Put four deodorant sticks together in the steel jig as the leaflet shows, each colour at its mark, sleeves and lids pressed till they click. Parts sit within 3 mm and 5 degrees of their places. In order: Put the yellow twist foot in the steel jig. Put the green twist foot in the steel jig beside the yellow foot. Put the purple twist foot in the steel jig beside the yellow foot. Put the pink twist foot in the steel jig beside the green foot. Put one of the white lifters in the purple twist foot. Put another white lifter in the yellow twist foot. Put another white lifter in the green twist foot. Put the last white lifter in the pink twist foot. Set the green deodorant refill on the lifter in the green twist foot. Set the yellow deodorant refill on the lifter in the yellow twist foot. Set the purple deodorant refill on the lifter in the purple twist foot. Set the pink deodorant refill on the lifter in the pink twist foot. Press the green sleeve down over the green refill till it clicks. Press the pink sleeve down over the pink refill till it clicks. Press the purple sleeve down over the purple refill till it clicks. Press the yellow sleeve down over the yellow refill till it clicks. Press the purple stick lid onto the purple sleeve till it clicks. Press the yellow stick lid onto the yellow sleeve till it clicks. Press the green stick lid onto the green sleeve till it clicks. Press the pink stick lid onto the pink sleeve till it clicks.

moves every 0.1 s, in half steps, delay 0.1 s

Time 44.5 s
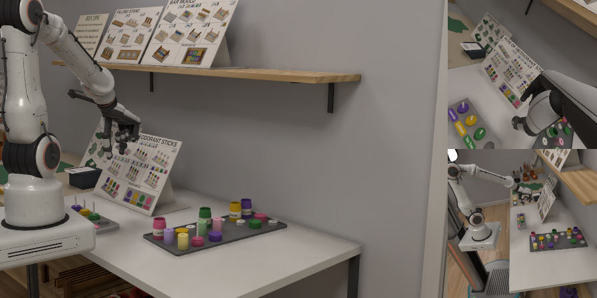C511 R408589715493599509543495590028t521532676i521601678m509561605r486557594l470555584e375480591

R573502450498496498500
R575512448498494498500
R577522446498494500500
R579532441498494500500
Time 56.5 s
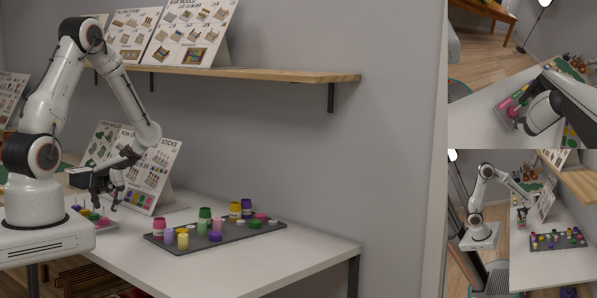C511 R401630699493600494409496542027t521533676i521600678m509563596r486560583l469558576e401493636

R583450509500530498500m500498505r500500505l500500504
R593478511500534500500m500500503r500500503l500500502
R595496511500536498500m500500503r500500503l500500502
R591504509500536498500m499501503l501499503
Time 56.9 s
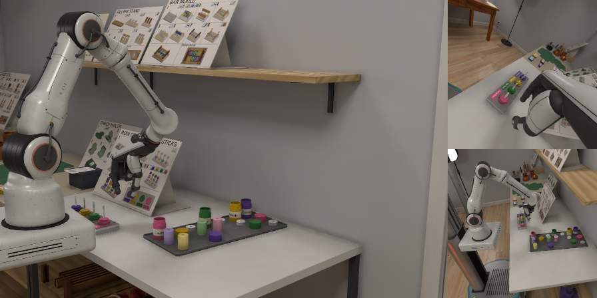C511 R419621701492600497421496561026t521533676i521600678m509560602r486558591l469556581e402490628

R587502507502538496500r500499502
R585502507502538496500r500499502
R581502508502536496500m500501502
R581504510502538494500
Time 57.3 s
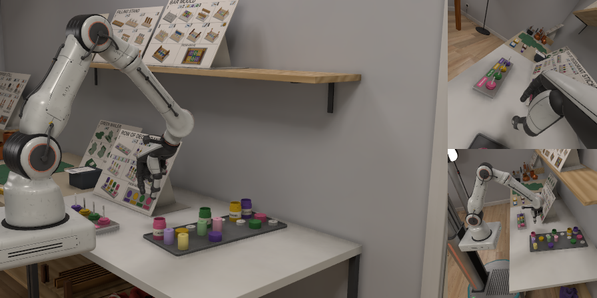C511 R438622703492600499441496581026t521533676i521600678m509561604r486557594l470556584e408492627

R581504510502538494500m500501501
R579502508502538494500
R579502508502538494500
R579502508500538496500
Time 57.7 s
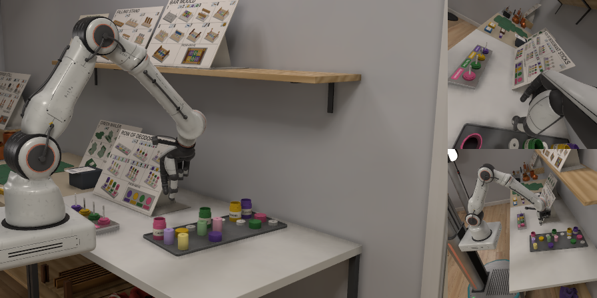C511 R455622705494600501466497594026t521533676i521600678m509561605r486557594l470556584e413494626

R581502508500536496500
R579502510502536494500
R581502510502538494500
R581502510500538494500
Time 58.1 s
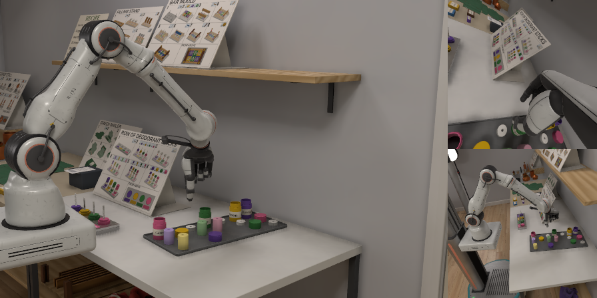C511 R473623707496600502493498600026t521533676i521600678m509561605r486557594l470556584e417496626

R583502509500538494500
R585502511500538494500
R589502511500538494500
R591502511500536494500
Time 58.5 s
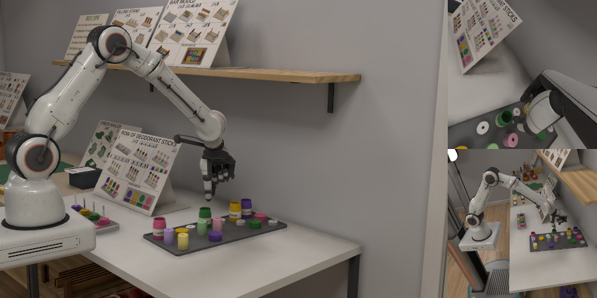C511 R491624710498600502521499598026t521533676i521600678m509561605r486557594l470556584e421499627

R593504511500536494500
R583508509500532494500
R569512510500524496500
R546514507500516496500
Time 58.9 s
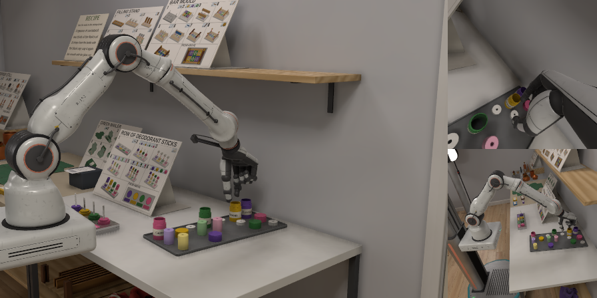C511 R510625712499600501545500589026t521533676i521600678m509561605r486557594l470556584e427505630

R524512503500510496500
R508506502
hold
hold
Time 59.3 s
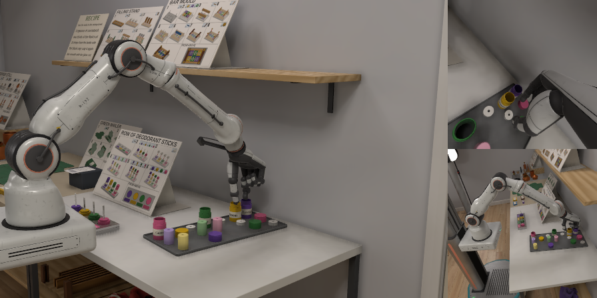C511 R515627713500600501550499587026t521533676i521600678m509561605r486557594l470556584e430508632

hold
R500518498500500498500t500502500i500498500
R500538498r500500499
R500558498t501506499i501494499m500500498r500500497l501500498
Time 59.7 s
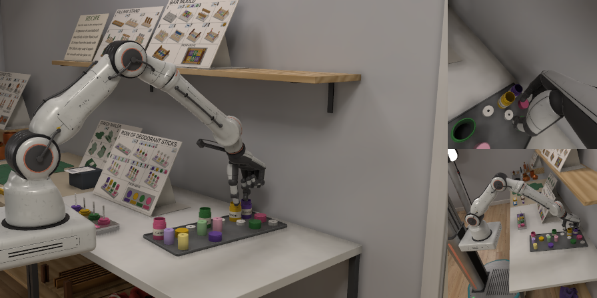C511 R515630713501600501550499587025t521534676i521600678m509561605r486557594l470556584e431509633

R502562498502500498500t500499500i500499500m500501500r499500500l501500500
R500560498t500503500i500496500m500500499r500500499
R500548498t500499501i499501501m500500502r500500502l500500502
R500530498t500502500i500497500m500500501r500501500l500500501
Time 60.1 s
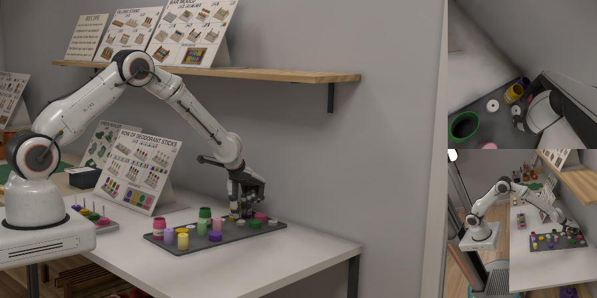C511 R516643713501600501550499587022t521536676i522597678m509562604r486557593l470556584e435515635

R500516498t500499500i500501500r500500501
R498506498t500499500
R498502500
Ri499500500
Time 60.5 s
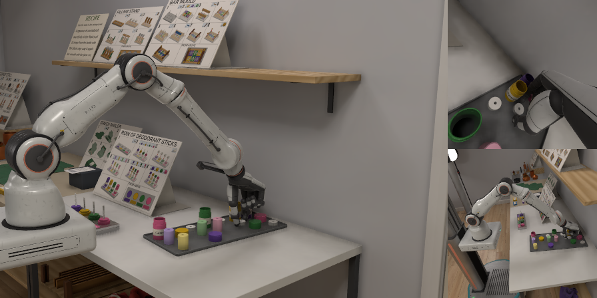C511 R516647712502600501550498587022t521536676i522597678m509562605r486557594l470556585e437518636

hold
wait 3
R498496498
hold
hold
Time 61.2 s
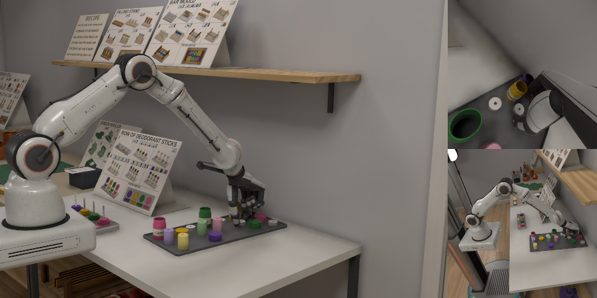C511 R516647713502600501550498587022t521536676i521598678m509562605r486557594l470556585e437518636

hold
Rt500502500i500497500
R500500498t500504500i500495500
Ri500495500
Rt500504500i500494500
R498498500t500503500i500494500
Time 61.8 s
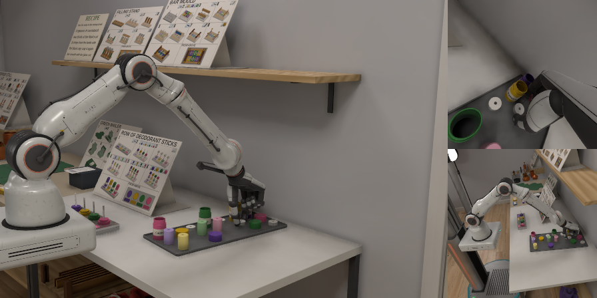C511 R516647713502600501550498587017t521540676i522593678m509562605r486557594l470556585e437518636

Rt500503500i500494500
Rt500501500i500498499r500500499l500500499
Rm500500498r500500498l500500498
Rt500501500r500500497
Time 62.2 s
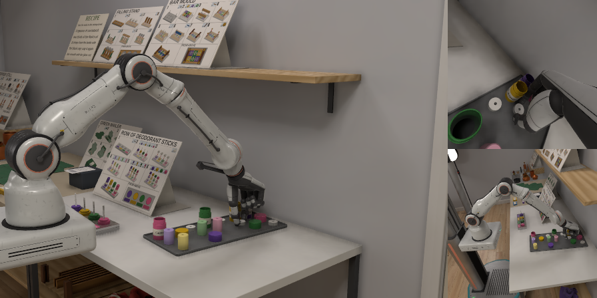C511 R516647713502600501550498587015t521540677i522591678m509562605r486557593l470556584e437518637

R500500498m500500497l501500498
hold
hold
R500474498
R498444500502500498500
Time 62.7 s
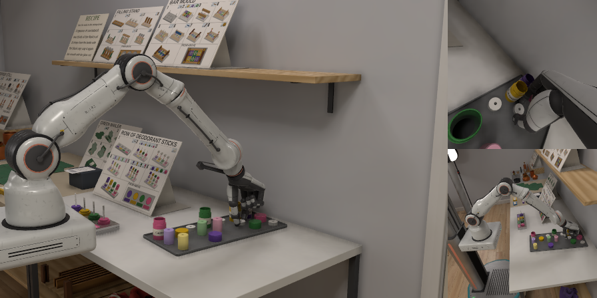C511 R516647713502600501550498586016t521539677i522591678m509562602r486557591l470556582e437518637

R496416500
R488404499t500502499r500501499
R462410502
R434426508
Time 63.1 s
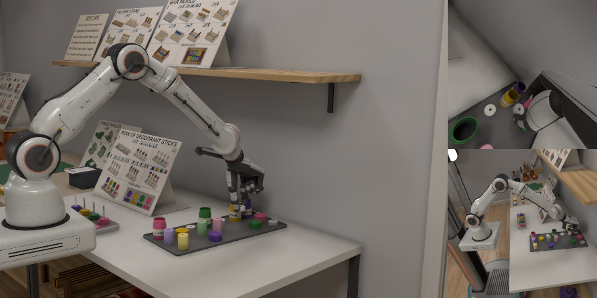C511 R515631713503600502550497586016t521539677i522591678m509562602r486557591l470556582e431509633

R412446509
R400458512
R396464512
R398466510498502502500
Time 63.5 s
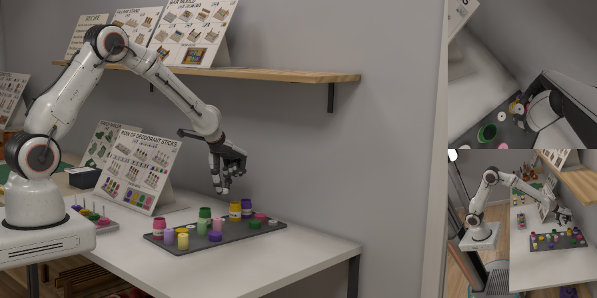C511 R497619716503600503550496586016t521539676i522591678m509562602r486558590l470556582e417497629

R398466510
R396466512
R396470512
R396474512500500500500
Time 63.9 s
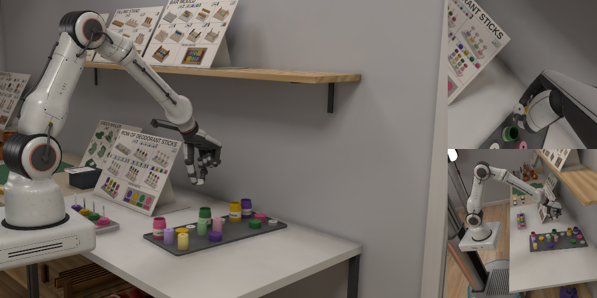C511 R475611719503600502552496586016t521539676i522591678m509562602r486558590l470556582e403489624

R398478512
R400480510498502502500
R404486509
R404490511
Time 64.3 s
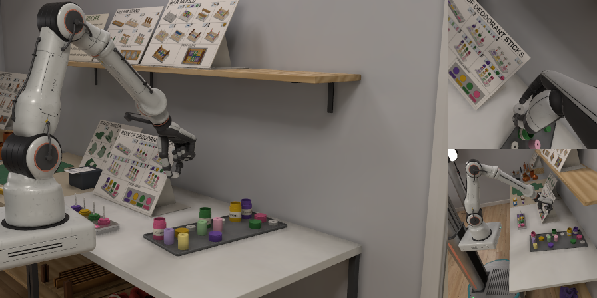C511 R453607721504600503552496585016t521539676i522591678m509562602r486558590l470556582e391484619

R406496511500500502500
R404500511
R404506511500502502500
R400510512
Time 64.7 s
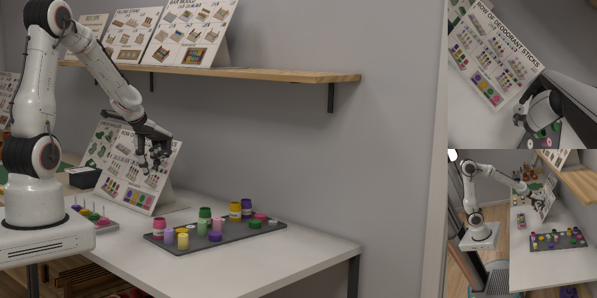C511 R433605724503600502553496585016t521539676i522591678m509562602r486558590l470556582e384483615

R396516512
R396522512
R396526512500502502500
R398530512
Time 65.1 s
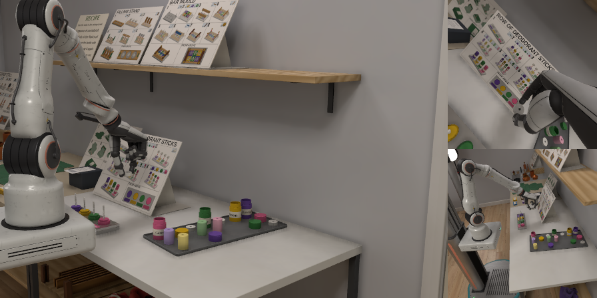C511 R410609728503600502553496584016t521539676i522591678m509562602r486558590l470556582e380482615

R398532510
R400532510500500502500
R400532512
R402530511500500502500
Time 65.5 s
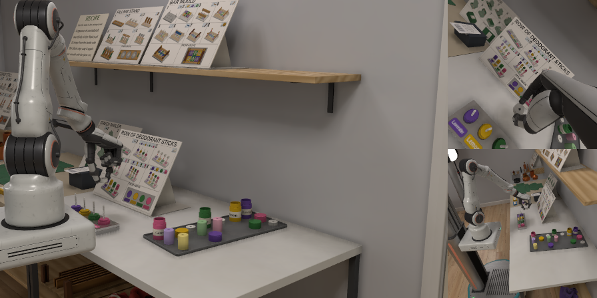C511 R388616731503600502555496584016t521539676i522591678m509562602r486558590l470556582e375484622

R408528511
R420528508
R440526507500500502500
R470524502
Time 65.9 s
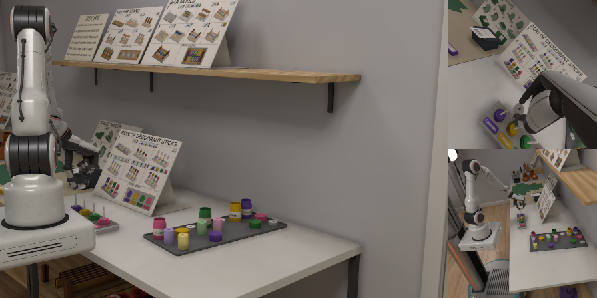C511 R367622734503600502555497583016t521539676i522591678m509562602r486558590l470556582e368487630

R490518501
R500508498
hold
hold
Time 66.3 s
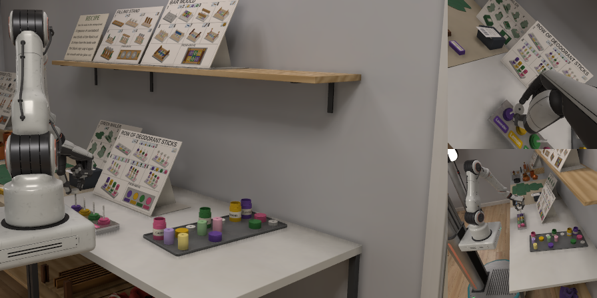C511 R363627734502600502555497583016t521539676i522591678m509562602r486558590l470556582e366489633

hold
hold
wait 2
R504498500
hold
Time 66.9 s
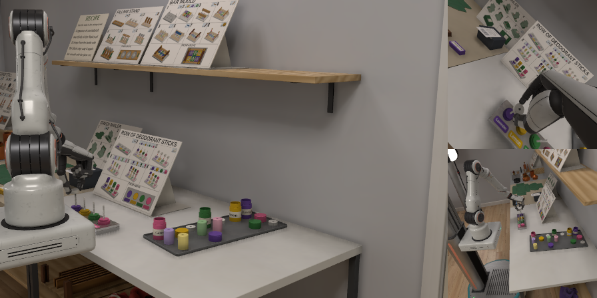C511 R363627734502600502555497583016t521539676i522591678m509562602r486558590l470556582e366489633

hold
R502492500500500502500
R502488500500500504500
R502490500
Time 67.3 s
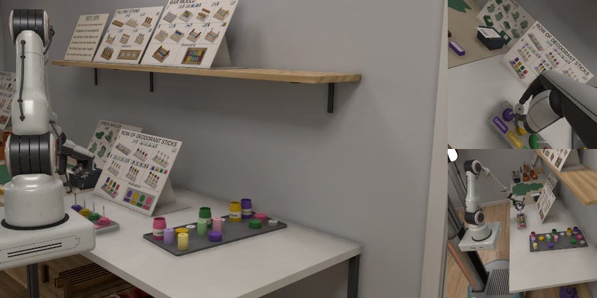C511 R364626735501600502555498583016t521539676i522591678m509562602r486558590l470556582e367489633

hold
hold
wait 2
R500502500
R500508500498500500500
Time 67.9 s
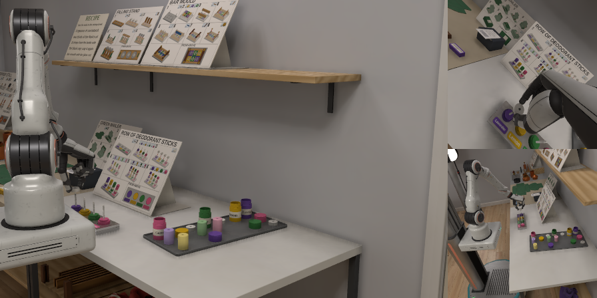C511 R364625735500600502555498583016t521539676i522591678m509562602r486558590l470556582e367488632

R500510498
R500510498
R500510498
R502508498
